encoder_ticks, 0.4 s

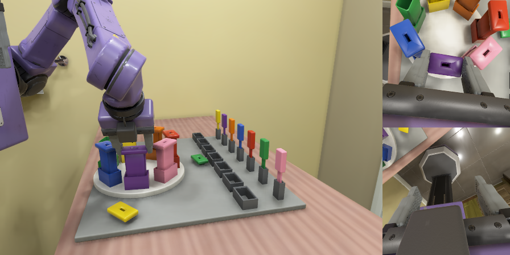R joints 152 44 70 116 100 117 -152, 331 -131 1177, 0 0 -100, 0 -100 0, 94. L joints 133 -5 43 86 -8 -113 19, 450 90 993, -15 57 -81, 97 26 1, 54. Torso joints 720. Base. Camera 646 -385 1174, -14 95 -27, 99 14 -1
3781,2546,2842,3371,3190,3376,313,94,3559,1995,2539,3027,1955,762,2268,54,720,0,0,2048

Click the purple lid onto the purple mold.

3783,2544,2842,3369,3191,3380,311,94,3568,1994,2537,3036,1960,767,2270,64,719,0,0,2048
